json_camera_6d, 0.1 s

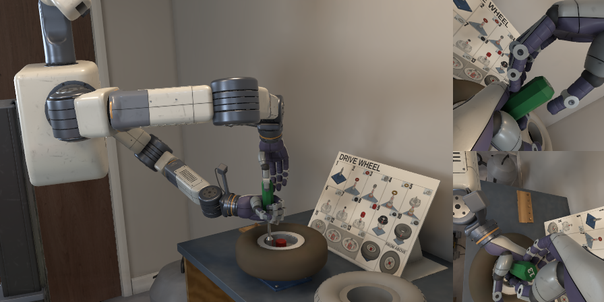R 111 96 1509, 0 99 -11, 17 11 98, 39, tips 15 20 124, 21 74 126, 4 74 125, -12 75 122, -28 76 110. L 144 160 1472, 48 21 -85, -88 11 -46, 10, tips 8 -8 123, 19 -32 83, 6 -33 83, -9 -31 79, -18 -32 71. Base. Camera 1562, -6 -97 -24
{"right": {"position": [0.111, 0.096, 1.509], "rotation": [-0.985, 0.016, 0.172, 0.172, 0.107, 0.979], "gripper": 0.039, "thumb": [0.015, 0.020, 0.124], "index": [0.021, 0.074, 0.126], "middle": [0.004, 0.074, 0.125], "ring": [-0.012, 0.075, 0.122], "little": [-0.028, 0.076, 0.110]}, "left": {"position": [0.144, 0.160, 1.472], "rotation": [0.004, -0.971, -0.239, -0.879, 0.110, -0.463], "gripper": 0.010, "thumb": [0.008, -0.008, 0.123], "index": [0.019, -0.032, 0.083], "middle": [0.006, -0.033, 0.083], "ring": [-0.009, -0.031, 0.079], "little": [-0.018, -0.032, 0.071]}, "base": [0.000, 0.000, 0.000]}

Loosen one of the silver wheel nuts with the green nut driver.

{"right": {"position": [0.111, 0.096, 1.509], "rotation": [-0.772, -0.107, 0.627, 0.615, 0.129, 0.778], "gripper": 0.039, "thumb": [0.015, 0.020, 0.124], "index": [0.021, 0.074, 0.126], "middle": [0.004, 0.074, 0.125], "ring": [-0.012, 0.074, 0.122], "little": [-0.027, 0.076, 0.110]}, "left": {"position": [0.144, 0.160, 1.472], "rotation": [0.004, -0.971, -0.240, -0.879, 0.111, -0.463], "gripper": 0.010, "thumb": [0.009, -0.008, 0.124], "index": [0.019, -0.032, 0.083], "middle": [0.006, -0.033, 0.082], "ring": [-0.009, -0.030, 0.078], "little": [-0.018, -0.033, 0.072]}, "base": [0.000, 0.000, 0.000]}
